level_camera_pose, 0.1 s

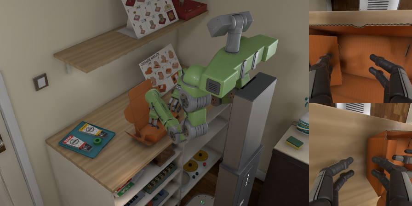R 131 1301 1729, -23 93 -30, -56 -37 -74, 43, tips 18 -24 147, 18 35 146, -18 35 146, -18 -25 146. L 23 1301 1592, 14 97 20, -59 24 -77, 90, tips 18 29 146, 18 -77 146, -18 -80 144, -18 30 147. Base. Camera 1357, 0 58 81, 100 0 0
R533825682477593470444463426043t500500500i500500500m500500500r500500500 L506825648514597520441524423090t500500500i500500500m500500500r500500500 B500500500

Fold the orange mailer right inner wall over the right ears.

R533825683477593470444463426047i500504500m500503500 L506826648513597519441523423090t500499500i500499499m500506503r500499499
